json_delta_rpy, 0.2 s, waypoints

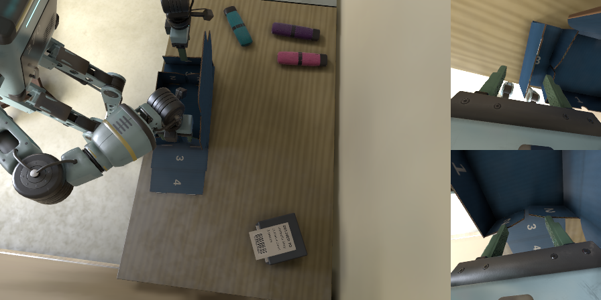R 540 -197 80, -2 0 -100, 99 13 -2, 70. L 495 102 112, 1 1 -100, 14 -99 -1, 70. Base. Camera 757 -500 986, -7 31 -95, 98 21 0

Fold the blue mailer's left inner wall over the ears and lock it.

{"right": {"position": {"x": -1.6, "y": -3.3, "z": -15.4}, "rotation": {"roll": -0.6, "pitch": 0.5, "yaw": 0.2}, "grip": 0.64}, "left": {"position": {"x": 0.8, "y": 0.7, "z": -0.5}, "rotation": {"roll": -0.1, "pitch": 0.2, "yaw": -0.1}}}
